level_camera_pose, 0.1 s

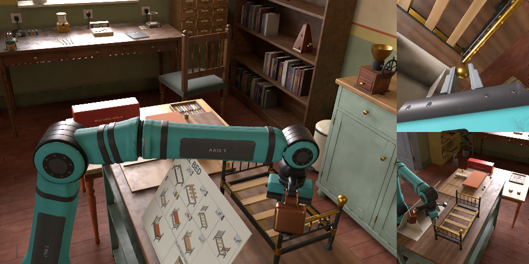R 253 695 775, 0 100 0, 97 0 -24, 26. Base. Camera 889, 2 49 87, 100 -3 0
R563674444500600500597500476026 B500500500

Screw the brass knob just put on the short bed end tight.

R563674444500600500597500476041
